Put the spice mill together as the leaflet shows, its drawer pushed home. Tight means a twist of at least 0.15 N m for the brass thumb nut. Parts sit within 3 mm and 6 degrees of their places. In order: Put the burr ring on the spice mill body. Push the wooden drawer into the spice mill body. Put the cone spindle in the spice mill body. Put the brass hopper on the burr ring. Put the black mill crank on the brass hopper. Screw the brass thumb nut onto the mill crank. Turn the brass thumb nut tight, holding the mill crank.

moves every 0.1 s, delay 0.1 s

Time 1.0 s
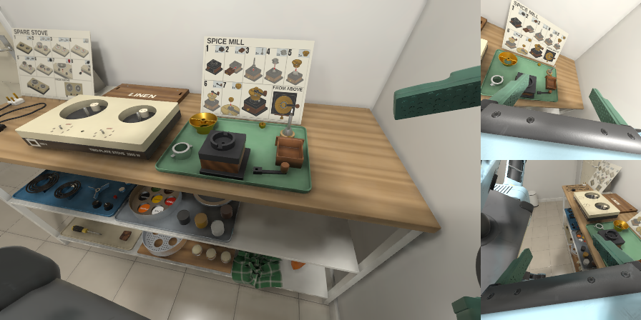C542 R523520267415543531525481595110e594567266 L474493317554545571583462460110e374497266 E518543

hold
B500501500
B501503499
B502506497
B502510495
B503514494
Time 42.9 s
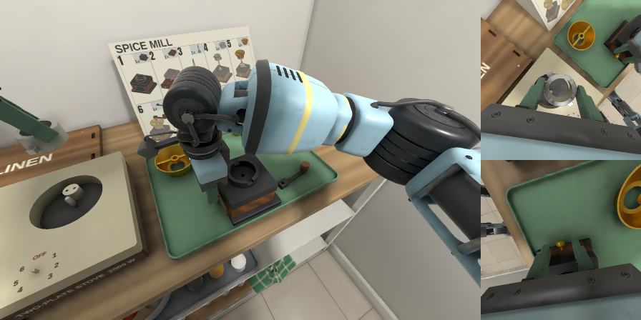C546 R482588309498600499458500591040e561544301 L421548314520594528582499443056e362528248 E498546

R508476516497512508500
R515478522497513509500
R519481527498514509500
R523485531498514510500
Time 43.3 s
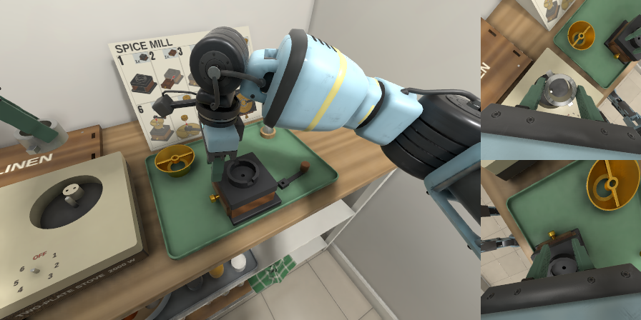C546 R487578317485599497475499597040e568542301 L421548314520594528582499443056e362528248 E498546

R526489534498514510500
R529492537499514509500
R531494539500514509500
R531496541501513510500
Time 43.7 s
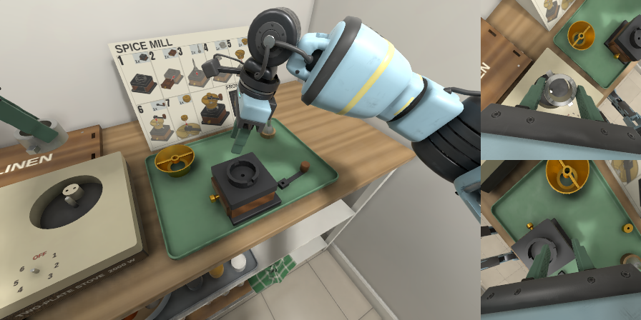C546 R498573332471596499497500600040e580543299 L421548314520594528582499443056e362528248 E498546

R532497542501513510500
R532498542501514509500
R531500541502514509500
R528502540503514509500
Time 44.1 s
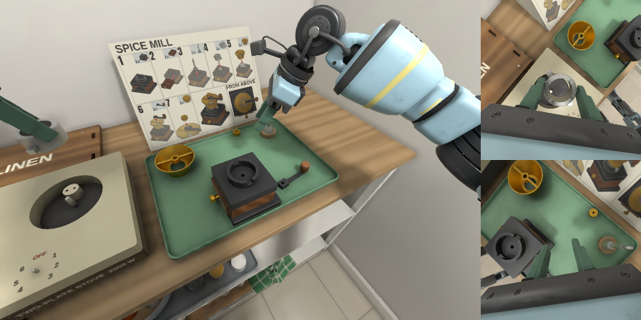C546 R512572351458590508517500598040e590546296 L421548314520594528582499443056e362528248 E498546

R526504539503514509500
R523507536503514509500
R518509533504513509500
R514511528504513508500
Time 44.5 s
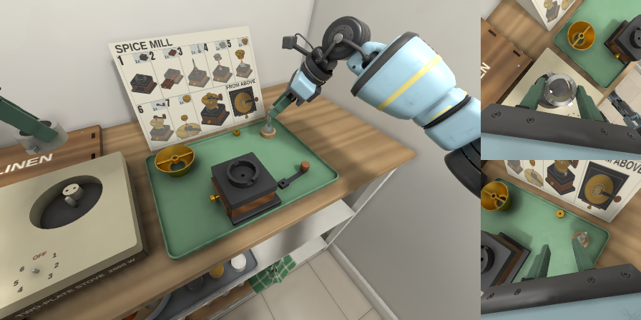C546 R523575367449583521538500593040e594550294 L421548314520594528582499443056e362528248 E498546

R510513523504512507500
R505511515503508505500
R501507508502505503500
R500503503
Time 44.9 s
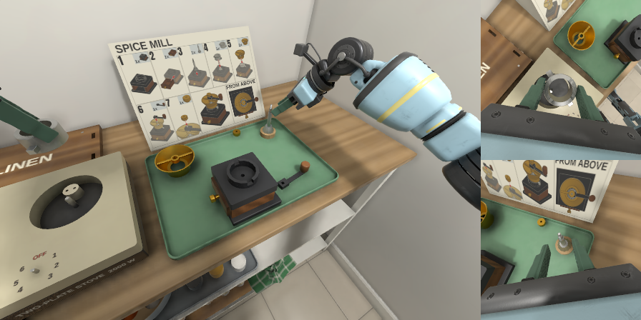C546 R526579376445577533551500586040e596555293 L421548314520594528582499443056e362528248 E498546

hold
hold
R498504501
R495509503
R492516504
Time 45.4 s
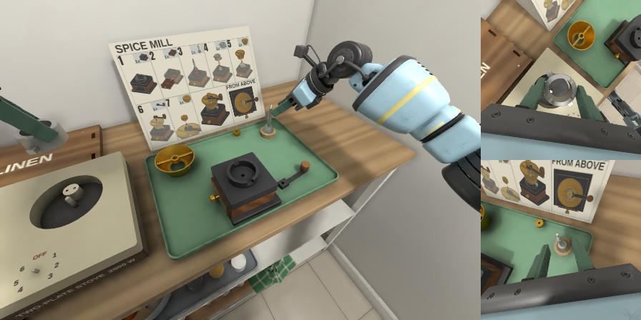C546 R526581377445576534552499585040e596556293 L421548314520594528582499443056e362528248 E498546

R490519505
R490518505
R492514505
R495511503
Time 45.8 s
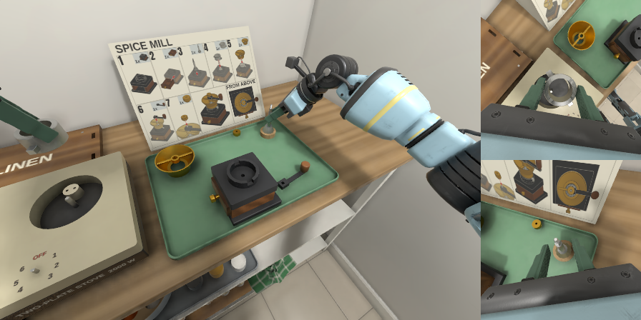C546 R522588379445576534552500586040e592558294 L421548314520594528582499443056e362528248 E498546

R497507502
hold
hold
R501500500500500500460
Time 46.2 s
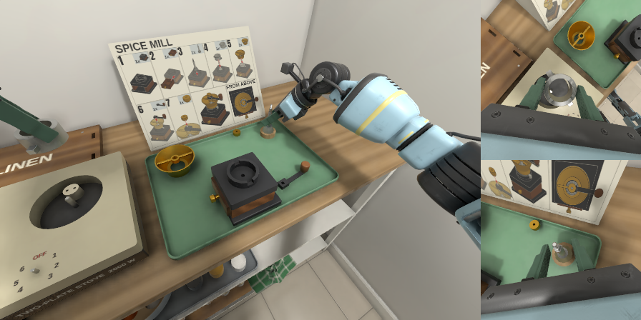C546 R520591380445576534552500586040e590560295 L421548314520594528582499443056e362528248 E498546

hold
hold
hold
R500500500
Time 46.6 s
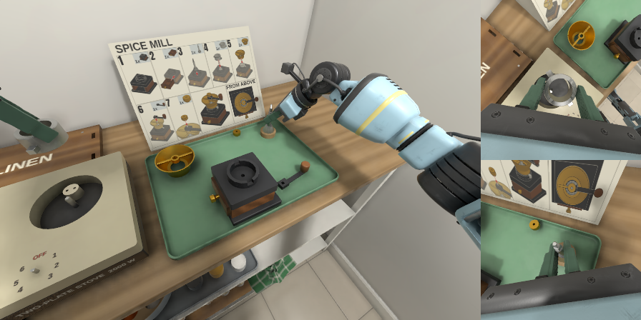C546 R520591380445576534552500586012e590560295 L421548314520594528582499443056e362528248 E498546

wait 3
R500497500
R500492499
R498482496
R497475491500500501500
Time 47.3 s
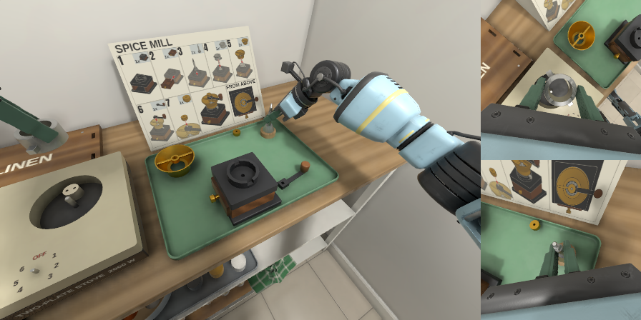C546 R520590379445576534552500586011e590559295 L421548314520594528582499443056e362528248 E498546

R493470481
R490469473
R488470466e518486495
R486474461e518487494
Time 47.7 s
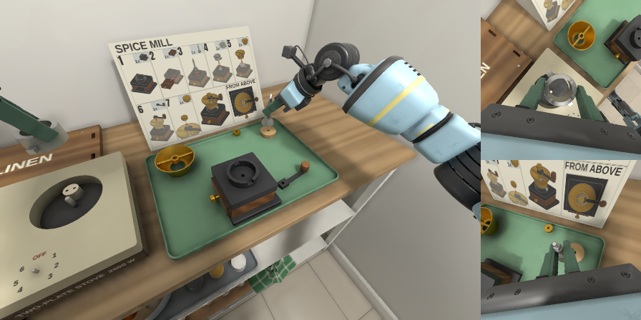C546 R517578372445576534552500585011e595555294 L421548314520594528582499443056e362528248 E498546

R485478458e514492495
R485480457499500500500
R485483457
R484484456
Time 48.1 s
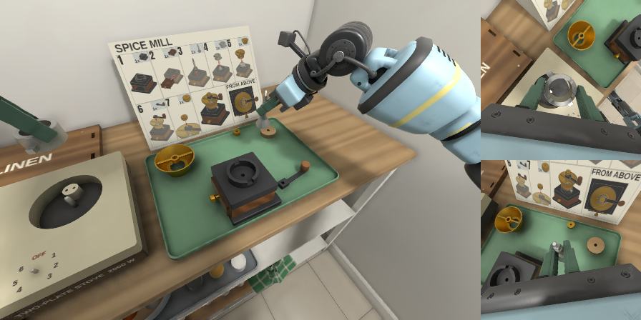C546 R512567354445576534553499585011e601550291 L421547314520594528582499443056e362528248 E498546

R484488455
R484492455
R484498456
R485503459499500500500
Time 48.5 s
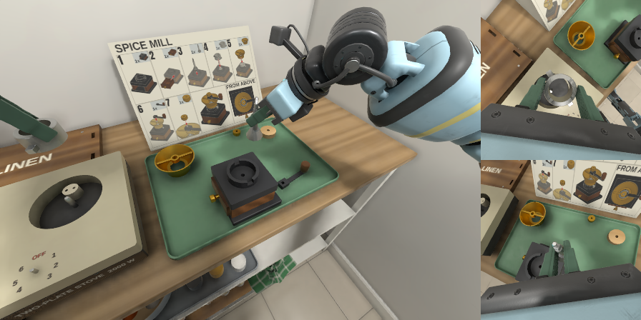C546 R505562335445576535553499585011e604548290 L421547314520594528582499443056e362528248 E498546

R488511467
R492517476
R496515487
R499511495
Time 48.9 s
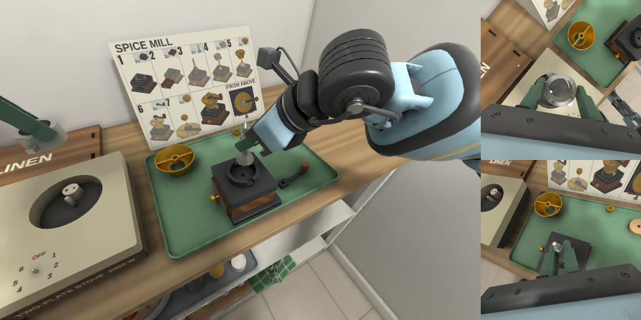C546 R500566320445576534553500585011e603550290 L421547314520594528582499443056e362528248 E498546

R500506499
hold
hold
hold
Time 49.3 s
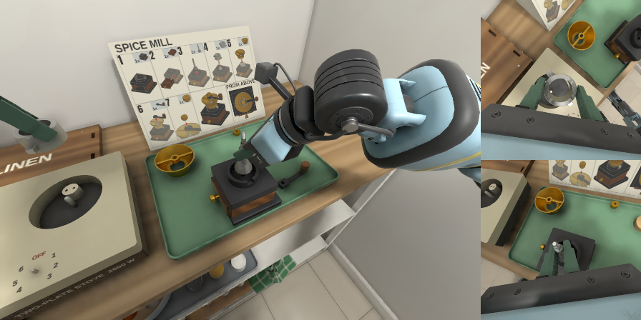C546 R499569319445576534553500585011e603552290 L421547314520594528582499443056e362528248 E498546

R500504500500501500500
R500509500
R500510500
R501508500
hold
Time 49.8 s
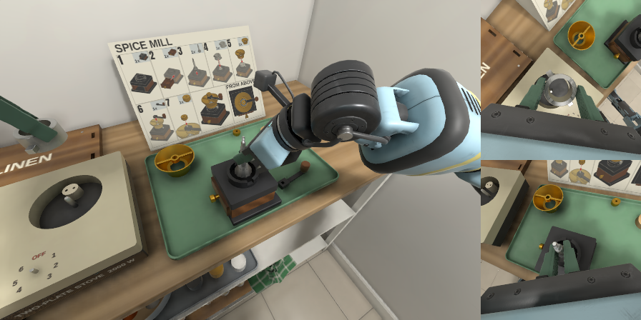C546 R499572319445576535554500584011e603554290 L421547314520594528582499443056e362528248 E498546

hold
hold
R500505500e502499499
R500509500500500500521
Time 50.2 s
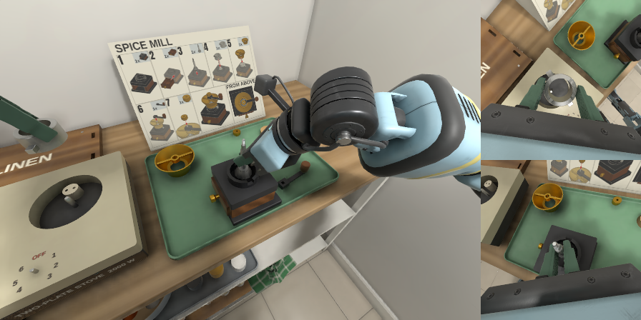C546 R499574319445576535554500584011e604554289 L421547314520594528582499443056e362528248 E498546

R501507500
hold
R500500500
R500499500 L501499500
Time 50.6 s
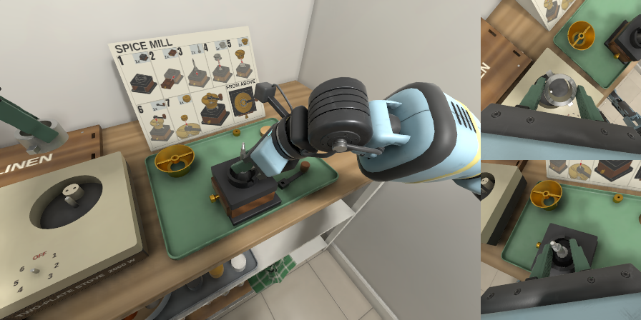C546 R499577319445576535554500584032e604555289 L421548314520594528582499443056e362528248 E498546

R501497499 L506499501
R503494498 L514499501501499500500
R506489496 L526499502501497500500
R509484494 L537498503500497500500
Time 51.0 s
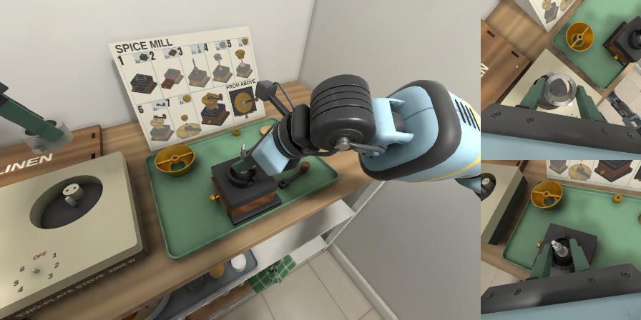C546 R500575319445576534554500584032e605555289 L424548314520594528583500444056e363528250 E498546

R514480493500501500500 L546497504500497500500
R519478493 L550497505500496500500e525484532
R524479493500501500500 L552496504500496500500e529481532
R530482494500502500500 L552495504500496500500e533482532
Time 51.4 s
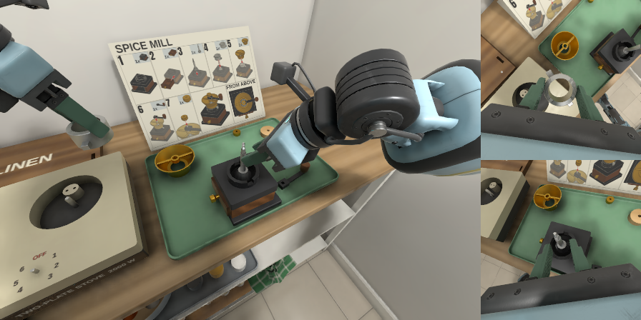C546 R506567316445576535554500584032e609550287 L443547316518594529586500448056e372522262 E498546

R534486495500503500500 L552496504500496500500e536483531
R537491496500503500500 L552496505500496500500e537484528
R539494498500502500500 L551496505501496500500
R540497499500502500500 L550498504501495500500
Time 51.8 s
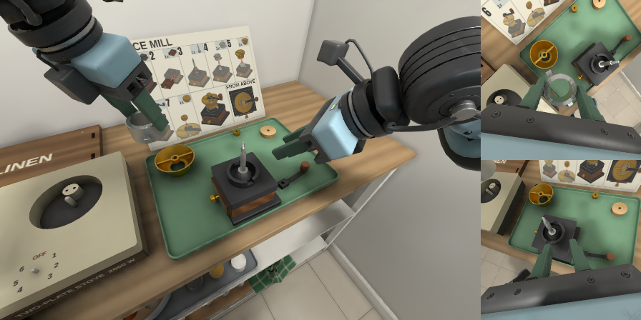C546 R520561314447576538558500582032e621547278 L466545318516594530589500454056e388515275 E498546

R541497499500503500500 L549500504500495499500
R541498499500503499500 L548503504500495499500
R537498499500502499500 L545508504500495500500
R530498499500502500500 L541514504500495500500e539497513
